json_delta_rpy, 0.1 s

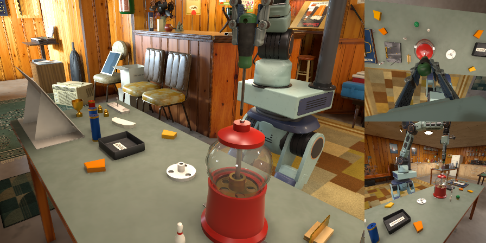R 457 274 456, 1 0 -100, 43 -90 1, 30. Base. Camera 864 665 486, -51 -78 -36, -84 55 0

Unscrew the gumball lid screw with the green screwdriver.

{"arm": {"position": {"x": -0.4, "y": -0.3, "z": 0.0}, "rotation": {"roll": 0.4, "pitch": 0.1, "yaw": -12.0}, "grip": 0.00}}
